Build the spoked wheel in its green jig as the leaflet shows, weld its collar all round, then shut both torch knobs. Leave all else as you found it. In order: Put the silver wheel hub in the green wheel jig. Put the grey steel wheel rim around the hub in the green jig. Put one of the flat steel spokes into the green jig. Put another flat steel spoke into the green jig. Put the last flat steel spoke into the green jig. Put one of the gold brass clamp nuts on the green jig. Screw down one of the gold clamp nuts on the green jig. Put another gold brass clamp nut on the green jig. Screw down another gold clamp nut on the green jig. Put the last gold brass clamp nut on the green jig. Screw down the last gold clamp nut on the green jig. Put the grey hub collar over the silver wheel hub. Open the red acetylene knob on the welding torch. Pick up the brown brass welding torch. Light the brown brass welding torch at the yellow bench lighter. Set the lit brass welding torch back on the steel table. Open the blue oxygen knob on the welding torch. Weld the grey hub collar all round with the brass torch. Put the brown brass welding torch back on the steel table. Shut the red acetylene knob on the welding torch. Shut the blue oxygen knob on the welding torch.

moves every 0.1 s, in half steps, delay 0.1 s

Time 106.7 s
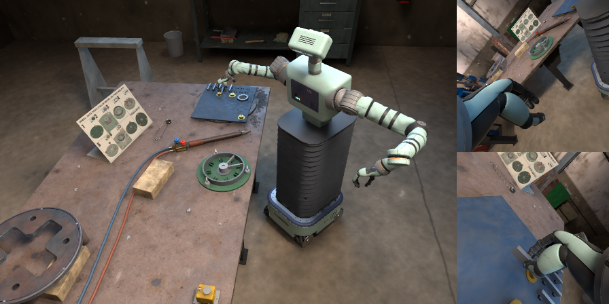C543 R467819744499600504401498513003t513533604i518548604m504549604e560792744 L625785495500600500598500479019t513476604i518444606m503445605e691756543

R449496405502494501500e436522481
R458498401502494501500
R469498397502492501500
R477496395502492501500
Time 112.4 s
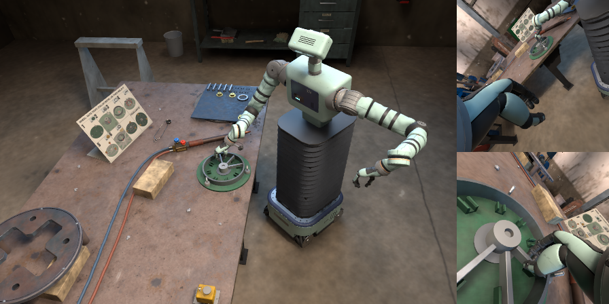C543 R470837600495600503402496480003t513532604i518548605m504548604e516811673 L625785495500600500598500479019t513476604i518444606m503445605e691756543

Rt500499500i500501500m500501500
R501494503t500499500i500502500m500502500
R501470503t500499499i500503500m500503500
R497442508t500498499i500503500m500503500e496496485
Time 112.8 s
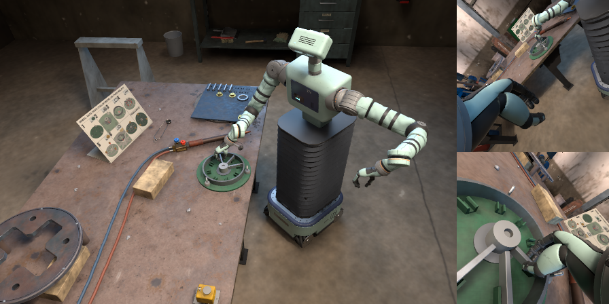C543 R470834600495600503402496480007t513530604i518550605m504550604e516811672 L625785495500600500598500479019t513476604i518444606m503445605e691756543

R491426528500502500500t500494499i500505500m500505500e495496494
R481424553t500494500e498498506
R472446577500504500500m499503501e499500530
R466472596500508500500m499502501e496502555
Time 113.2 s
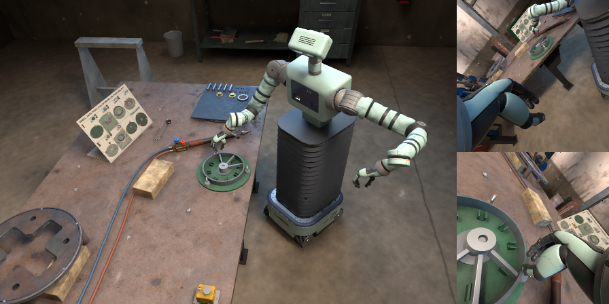C543 R466820610496600502402496482017t513524604i518554605m504554604e515811675 L625785495500600500598500479019t513476604i518444606m503445605e691755543

R462488605501508498500e497500568
R461496607501508498500i500501500e500496575
R462498605500508500500e500492578
R464498603500508500500e502488579
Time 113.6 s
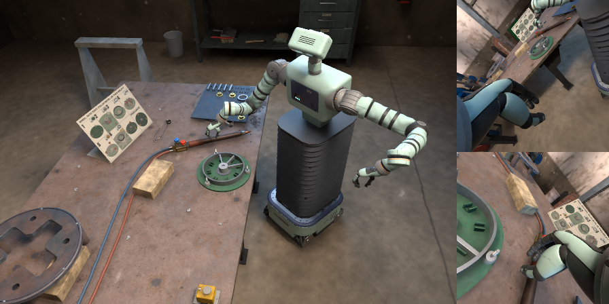C543 R457819633496600502401497487019t513524604i518555605m503555605e515810692 L625785495500600500598500479019t513476604i518444606m503445605e691756543

R465498605500508500500
R467498606500508500500
R475498608500508500500
R483498610500506500500
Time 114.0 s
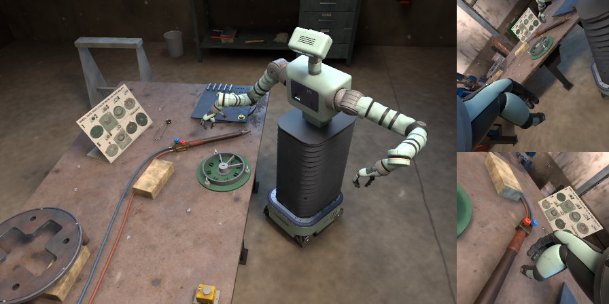C543 R451819657497600502400497493019t513524604i518556605m503555605e518807710 L625785495500600500598500479019t513476604i518444606m503445605e691756543

R491498610500506500500
R498498610500508500500
R505498610500508500500
R508498609500508500500
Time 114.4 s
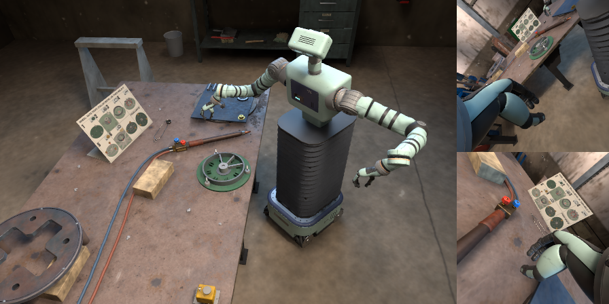C543 R450819681497600501400497498019t513524604i518556605m503555605e528802725 L625785495500600500598500479019t513476604i518444606m503445605e691756543

R508498609501508498500
R507498611501508498500
R507498611500508500500
R510498610500508500500
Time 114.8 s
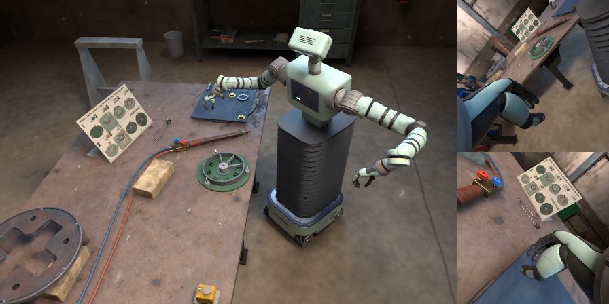C543 R452818705498600501400498504019t513524604i518556605m503555605e539797736 L625785495500600500598500479019t513476604i518444606m503445605e691755543

R512498610500508500500
R516498608500508500500
R523498605501508498500
R530498605501508498500e546488517
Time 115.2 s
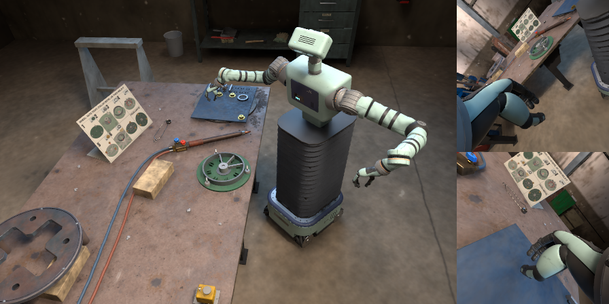C543 R456818732499600501401499511019t513524604i518556605m503555605e549792743 L625785495500600500598500479019t513476604i518444606m503445605e691755543

R540498602500508500500
R547500598500508500500
R550498597501506498500
R554498595501506498500
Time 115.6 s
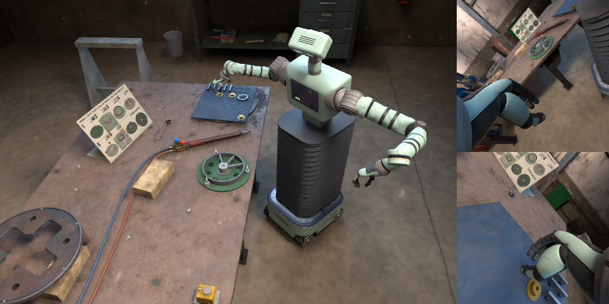C543 R465818752499600500401499515019t513524604i518556605m503555605e560789746 L625785495500600500598500479019t513476604i518444606m503445605e691756543

R554498592500508500500e543488505
R550500590500508500500e535492502
R544500578501506498500e527490504
R538498565501506498500
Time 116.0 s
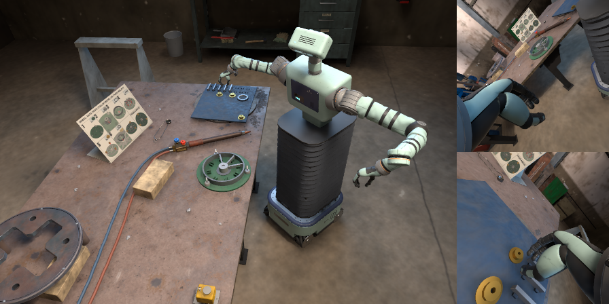C543 R477819771500600500402500520019t513524604i518556605m503555605e569786747 L625785495500600500598500479019t513476604i518444606m503445605e691756543

R528498551
R522502539500504500500
R516504530
R513504521
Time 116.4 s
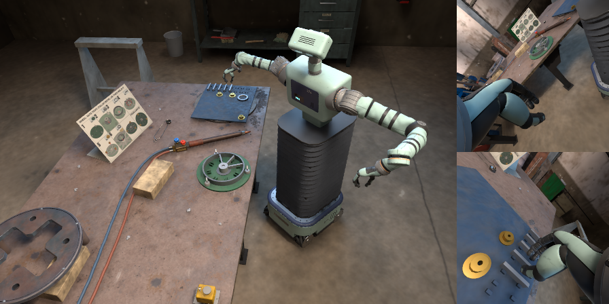C543 R482819781500600500403500523019t513524604i518556605m503555605e571785748 L625785496500600500598500479019t513476604i518444606m503445605e691756543

R506502509
R501500503
hold
hold
hold
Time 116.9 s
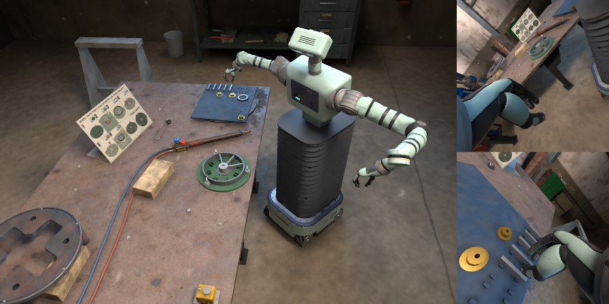C543 R483820782500600500403500523019t513524604i518556605m503555605e571785748 L625785495500600500598500479019t513476604i518444606m503445605e691756543

hold
R499498497
hold
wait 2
R500522500
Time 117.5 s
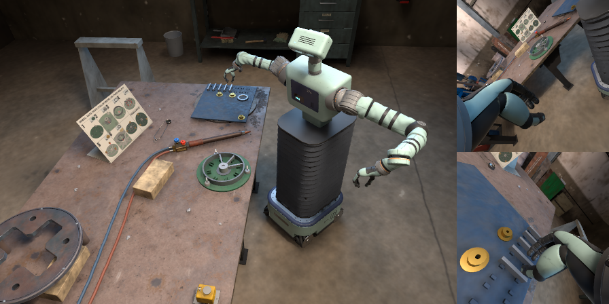C543 R483820781500600500403500523019t513524604i518556605m503555605e571785748 L625785495500600500598500479019t513476604i518444606m503445605e691756543

R500546500501498498500
R498548499
R498542499t500502500i500499500m500497500
R501536498t500504500i500497500m500495500e494522484
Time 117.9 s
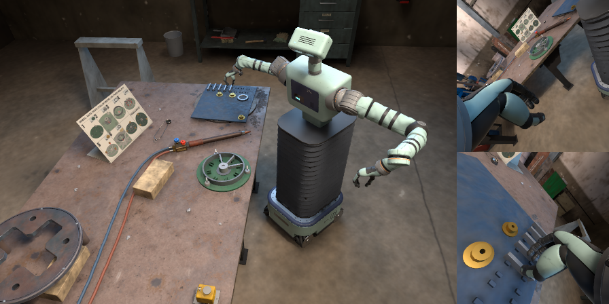C543 R483829781500600500402500522019t513524604i518556605m503555605e570790745 L625785496500600500598500479019t513476604i518444606m503445605e691756543

R501528498e493520486
R500512500i500496500m500495500
Rt500503500i500496500m500495500
hold
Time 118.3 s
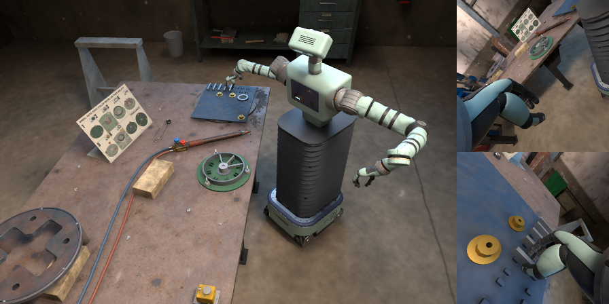C543 R483834781500600500402500522011t513527604i518552605m503550605e569792743 L625785495500600500598500479019t513476604i518444606m503445605e691755543

Rt500503500i500496500m500498500
Rt500503501
Rt500505499i499497499m500497499
Rt501516494i499491496m501493497
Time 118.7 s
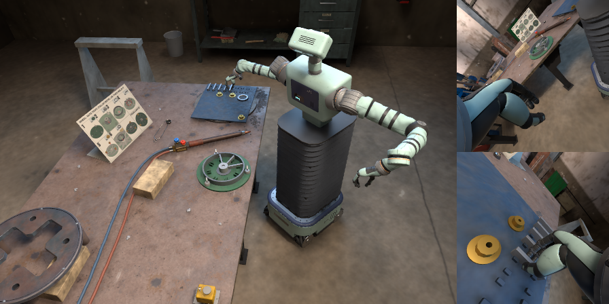C543 R483834781500600500402500522006t513529605i518548605m503548606e569792743 L625785495500600500598500479019t513476604i518444606m503445605e691755543

Rt503523488i499486493m501490495
R500484500t502518491i499490495m501492496
R500468500t501517493i499489496m500491496
R500458500i499490496
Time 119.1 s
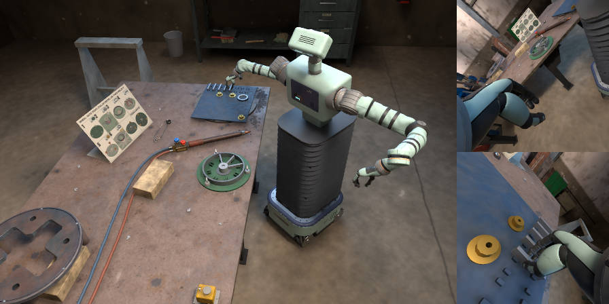C543 R483832781500600501403500522003t513532603i517547604m504547605e570791744 L625785496500600500598500479019t513476604i518444606m503445605e691755543

R500456500t502518493i500489496
R500462500t501517493
R498470499t501516494i500490496m501493497
Rt500514495i500491497
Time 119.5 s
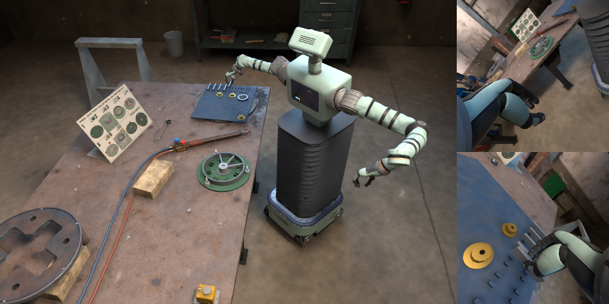C543 R483824781500600501402500522002t513531604i517547605m503546605e571786746 L625785495500600500598500479019t513476604i518444606m503445605e691755543

R500492500t500512495i500492497m501494497
R500496500t500512496i500493497
Rt500510497i499494498
R498496496i499495498m500495498
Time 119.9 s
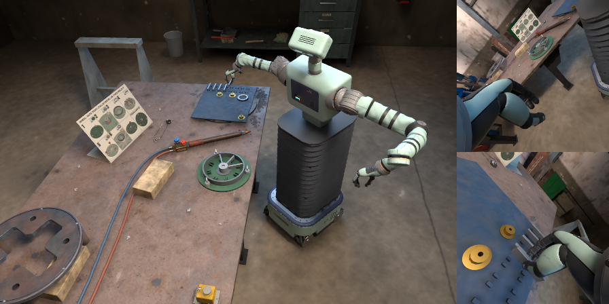C543 R483823781500600500402500522003t513531604i518547605m504546605e571786747 L625785496500600500598500479019t513476604i518444606m503445605e691755543

R491484482500496500500
R480474462500492500500
R468478440499488502500t500509497i500496499e487502501
R457488420499482502500e478512497
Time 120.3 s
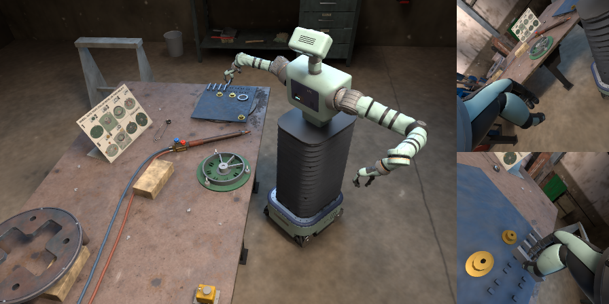C543 R480819775500600501402500518003t513531604i517547605m503546606e570786747 L625784496500600500598500479019t513476604i518444606m503445605e691755543

R453494410500480500500t499508498m500496498e471512497
R451496409500480500500t499507498i500496499e466512496
R451496409499480502500t499506498i500497499
R452496407501480503500t499506498i500498499
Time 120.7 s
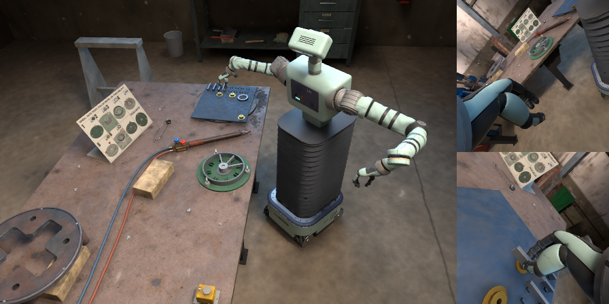C543 R469819755499600501400499503004t513530605i518547605m503546606e562788746 L625785495500600500598499479019t513476604i518444606m503445605e691756543

R452496407501480503500t499504498i500499499m501497498
R455496406499478502500e451512491
R460498405499478502500e451514486
R464498403499480502500t500508497i500496498m500496498e452514485
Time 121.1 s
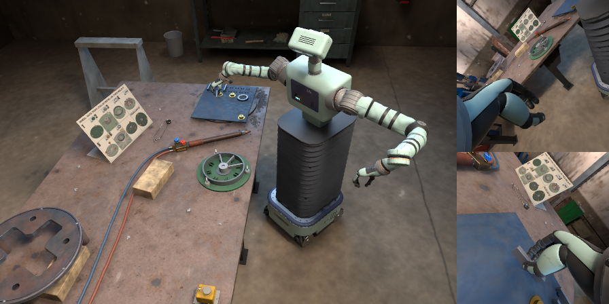C543 R458819732498600501401498485005t513530604i518548605m504546605e552791745 L625785495500600500598499479019t513476604i518444606m503445605e691755543

R471496400501480503500t500513496i499493498m500494498
R477496399501480503500t501516494i499491497m500493497
R482496398500480500500t501517493i499490496
R488496397500478500500t500516494m501493496
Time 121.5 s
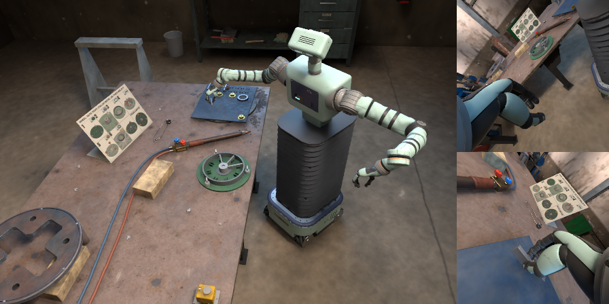C543 R452819712497600502404497472003t513531604i518547605m503546606e541793741 L625785495500600500598499479019t513476604i518444606m503445605e691756543

R489496398501478503500t500514495i500492497e454514471
R489496398499480502500t500513496m501494497e453518466
R489496398499480502500t500512496i500494498
R490496397501480503500
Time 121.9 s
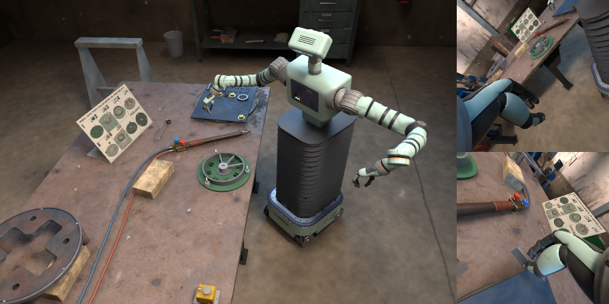C543 R449819688496600502410497457003t513531604i518547605m504546606e530796734 L625785495500600500598499479019t513476604i518444606m503445605e691755543

R489496398502480501500t500511496i499495498
R489496398500478500500t500509497i499496499m500495498
R492496398499478502500e449512444
R498494397499480502500t500508498e454514440
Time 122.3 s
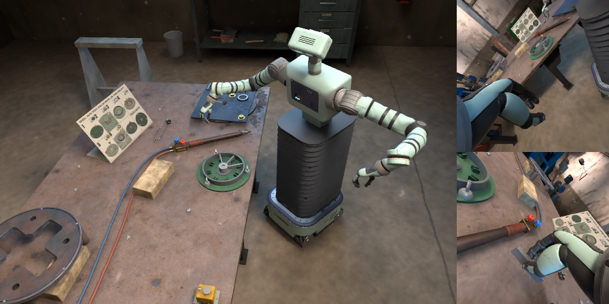C543 R446819665494600503418497443003t513531604i518547605m504546606e517798724 L624785495501600500598499479019t513476604i518444606m503445605e691755543

R505496397500480500500t499507498e457512439
R511496399502480501500i500497499m500496498
R517496400501480503500t499506498i500498499
R523496399499480502500t499505498i500499499
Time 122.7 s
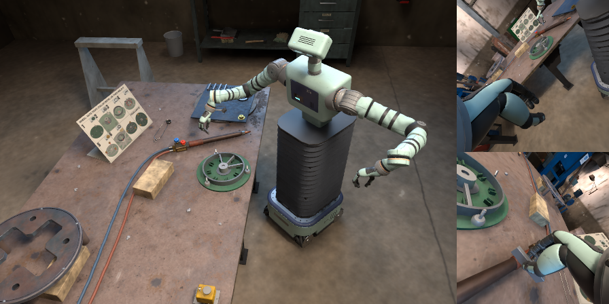C543 R448819639493600503429497430004t513530604i518547605m503546606e508800710 L624785495501600500598499479019t513476604i518444606m503445605e691756543

R527496400500478500500t499504498m500497498
R527496400502478501500t499504499e479508428
R529496401502480501500t500507498i500497499m500496498
R528496403500480500500t500511496i500494498m500495497
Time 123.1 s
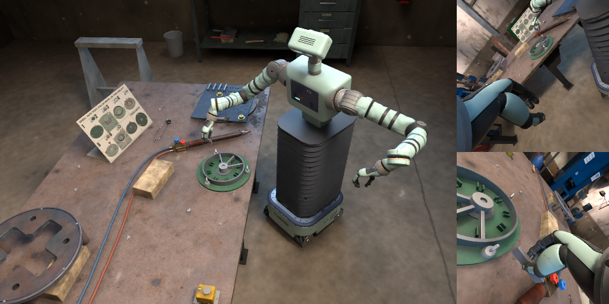C543 R453819619492600504440498420005t513530604i518548605m503546605e503801694 L625785495501600500598499479019t513476604i518444606m503445605e691756543

R524498412499482502500t500513496i499493498
R521502423499484502500t500512496
R517506439500486500500i499494498
R514510454500490500500t500511496
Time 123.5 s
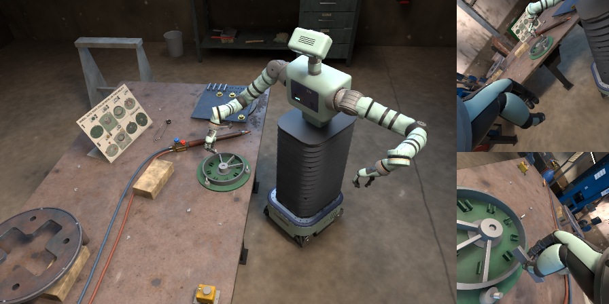C543 R458820599491600504451499413003t513531604i517547605m503546605e500800680 L625785495500600500598500479019t513476604i518444606m503445605e691756543

R510516471500494500500t500510497m501495498
R506518485499496502500t500509497i500495498
R504518493
R500514500t500508497i500496498
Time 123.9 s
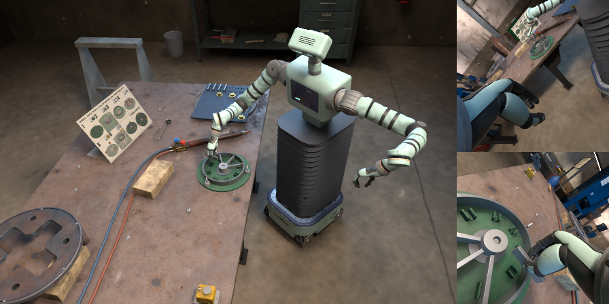C543 R459825593490599503455499411003t513530604i518547605m503546605e501801677 L625785495500600500598500479019t513476604i518444606m503445605e691756543

R501508503i500496499m501496498
R501500503
Rt500509497m500495498
Rt500510497i500495498
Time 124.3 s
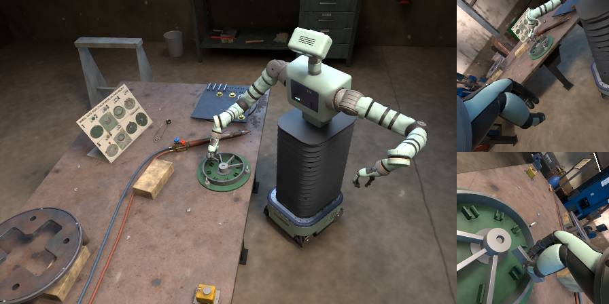C543 R459826593490599503455498411004t513530604i518548605m504546606e502801677 L625785495500600500598500479019t513476604i518444606m503445605e691756543

hold
Rt500509497
R502496504
Rt500508497i499496499m501496498
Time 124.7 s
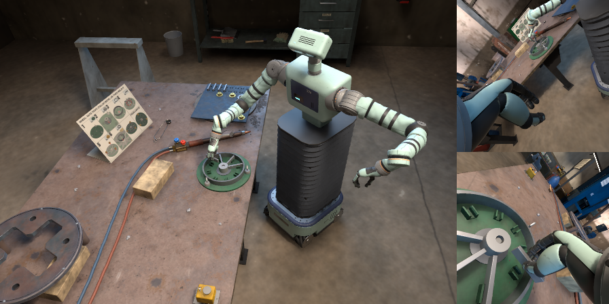C543 R459826593490599503455498411004t513530604i518547605m503546606e502801677 L625785495500600500598500479019t513476604i518444606m503445605e691756543

Ri499497499
R499496504
hold
R501496503t500509497i500495498
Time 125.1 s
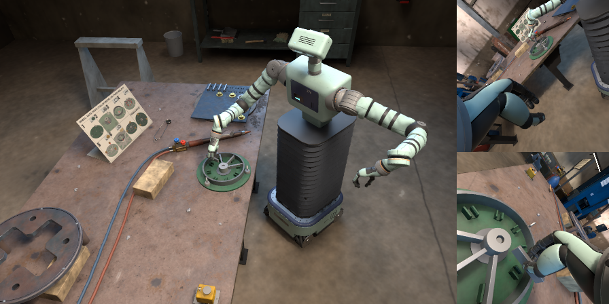C543 R459826593490599503455498411004t513530604i517548605m503546606e502801677 L625785495500600500598500479019t513476604i518444606m503445605e691756543

R503498499504498505500t500510497m500495497
R507502497512498515500i500494498
R507508497512500515500
R506514499507500507500t500511496
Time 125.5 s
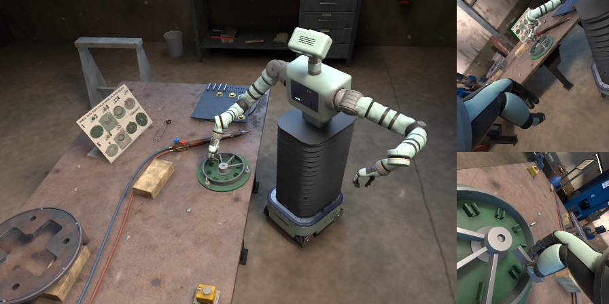C543 R460827592484598508456500410003t513530604i518547605m503546605e502802676 L625785495500600500598500479019t513476604i518444606m503445605e691756543

R504514501
R506506499t500510497i499495498m501495498
R504502501496500495500
R499502504490500486500
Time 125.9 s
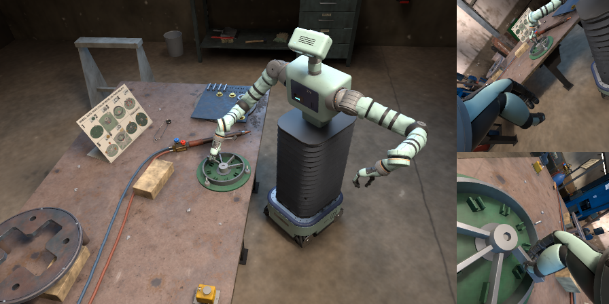C543 R461830592482598510456501410003t513531604i518547605m503546605e503802676 L625785495500600500598500479019t513476604i518444606m503445605e691756543

R497506505486500481500
R495508504488500485500t500509497
R497510505494500491500t500508497i500496499
R499516504498500496500
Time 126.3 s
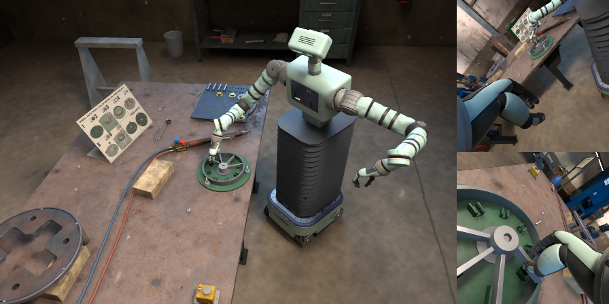C543 R460832592494600502456499410004t513530604i517547605m504546606e503803677 L625785495500600500598500479019t513476604i518444606m503445605e691756543

R501518503
R501516503
R499512504
hold
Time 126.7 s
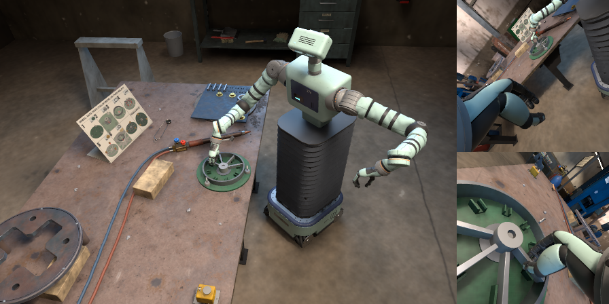C543 R460836592495600502456499410004t513530604i517547605m504546605e504803678 L625785495500600500598500479019t513476604i518444606m503445605e691756543

hold
Rt500510497i500496498m500496498
hold
Rt500505498i500498499m500498499
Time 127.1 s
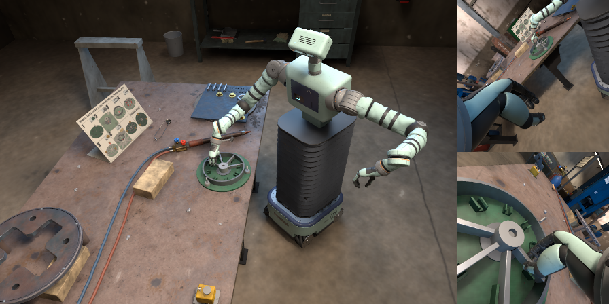C543 R460836592495600502456499410003t513530604i517547605m503545605e504803678 L625785495500600500598500479019t513476604i518444606m503445605e691756543

Rt500499500i500500501m500500501
Ri500501500m500501500
Rt500499500i500502500m500502500
R498486503t500498500i500503500m500503500
